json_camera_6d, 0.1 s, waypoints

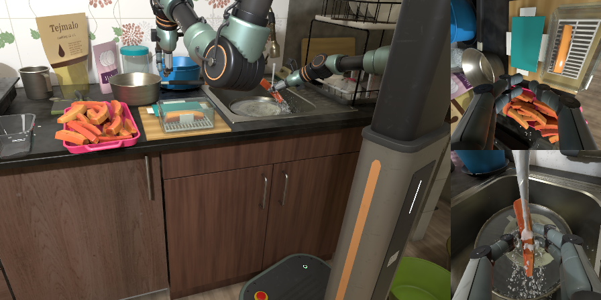R 197 -252 1356, -69 24 68, 60 -35 72, 17, tips 0 -16 145, 12 17 146, -12 20 146. L -182 -242 983, -18 62 76, 32 77 -55, 9, tips 0 13 145, 12 -13 147, -12 -13 147. Base. Camera 1238, 3 -89 -46
{"right": {"position": [0.197, -0.252, 1.356], "rotation": [-0.410, -0.906, -0.101, 0.596, -0.350, 0.722], "gripper": 0.017, "thumb": [0.000, -0.016, 0.145], "index": [0.012, 0.017, 0.146], "middle": [-0.012, 0.020, 0.146]}, "left": {"position": [-0.182, -0.242, 0.983], "rotation": [0.931, -0.142, 0.336, 0.317, 0.771, -0.551], "gripper": 0.009, "thumb": [0.000, 0.013, 0.145], "index": [0.012, -0.013, 0.147], "middle": [-0.012, -0.013, 0.147]}, "base": [0.000, 0.000, 0.000]}

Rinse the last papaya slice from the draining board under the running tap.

{"right": {"position": [0.198, -0.252, 1.356], "rotation": [-0.412, -0.906, -0.092, 0.601, -0.347, 0.720], "gripper": 0.003, "thumb": [0.000, -0.011, 0.143], "index": [0.012, 0.013, 0.145], "middle": [-0.012, 0.014, 0.145]}, "left": {"position": [-0.182, -0.242, 0.983], "rotation": [0.932, -0.144, 0.334, 0.319, 0.764, -0.561], "gripper": 0.008, "thumb": [0.000, 0.013, 0.145], "index": [0.012, -0.012, 0.147], "middle": [-0.012, -0.012, 0.147]}, "base": [0.000, 0.000, -0.001]}
